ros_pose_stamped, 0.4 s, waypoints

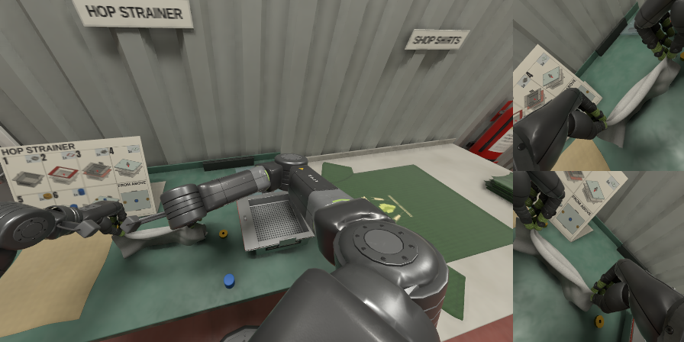R 419 -125 111, 2 -1 -100, 95 -32 2, 0, tips 15 35 125, 21 49 125, 3 51 126, -13 47 122, -27 49 109. L 528 33 113, 2 -2 -100, -66 76 -3, 0, tips 17 -38 125, 22 -51 126, 6 -47 124, -12 -47 122, -28 -49 110. Base. Head -43 39. Camera 65 -60 568, 55 -53 -64, -69 -73 1
right_pose: {position: {x: 0.4193, y: -0.1254, z: 0.1111}, orientation: {x: 0.812, y: 0.583, z: 0.007, w: 0.010}}
right_gripper: {position: 0.0000}
right_thumb: {thumb_x: 0.0147, thumb_y: 0.0355, thumb_z: 0.1248}
right_index: {index_x: 0.0207, index_y: 0.0485, index_z: 0.1251}
right_middle: {middle_x: 0.0029, middle_y: 0.0512, middle_z: 0.1261}
right_ring: {ring_x: -0.0126, ring_y: 0.0472, ring_z: 0.1220}
right_little: {little_x: -0.0270, little_y: 0.0490, little_z: 0.1094}
left_pose: {position: {x: 0.5281, y: 0.0331, z: 0.1127}, orientation: {x: -0.350, y: 0.937, z: -0.012, w: 0.006}}
left_gripper: {position: 0.0000}
left_thumb: {thumb_x: 0.0171, thumb_y: -0.0379, thumb_z: 0.1252}
left_index: {index_x: 0.0216, index_y: -0.0506, index_z: 0.1257}
left_middle: {middle_x: 0.0060, middle_y: -0.0466, middle_z: 0.1243}
left_ring: {ring_x: -0.0124, ring_y: -0.0473, ring_z: 0.1219}
left_little: {little_x: -0.0276, little_y: -0.0493, little_z: 0.1095}
base: {forward: 0.0000, left: 0.0000, turn_left: 0.000}
head: {pan: -0.756, tilt: 0.679}

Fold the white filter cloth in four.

right_pose: {position: {x: 0.3679, y: -0.0890, z: 0.0563}, orientation: {x: 0.810, y: 0.582, z: 0.036, w: 0.056}}
right_gripper: {position: 0.0006}
right_thumb: {thumb_x: 0.0200, thumb_y: 0.0751, thumb_z: 0.1041}
right_index: {index_x: 0.0186, index_y: 0.0269, index_z: 0.1138}
right_middle: {middle_x: 0.0049, middle_y: 0.0391, middle_z: 0.1198}
right_ring: {ring_x: -0.0126, ring_y: 0.0476, ring_z: 0.1220}
right_little: {little_x: -0.0275, little_y: 0.0493, little_z: 0.1094}
left_pose: {position: {x: 0.4773, y: 0.0687, z: 0.0576}, orientation: {x: -0.349, y: 0.934, z: -0.065, w: 0.024}}
left_thumb: {thumb_x: 0.0206, thumb_y: -0.0785, thumb_z: 0.1033}
left_index: {index_x: 0.0182, index_y: -0.0276, index_z: 0.1153}
left_middle: {middle_x: 0.0051, middle_y: -0.0389, middle_z: 0.1199}
left_little: {little_x: -0.0273, little_y: -0.0493, little_z: 0.1095}
head: {pan: -0.754, tilt: 0.679}
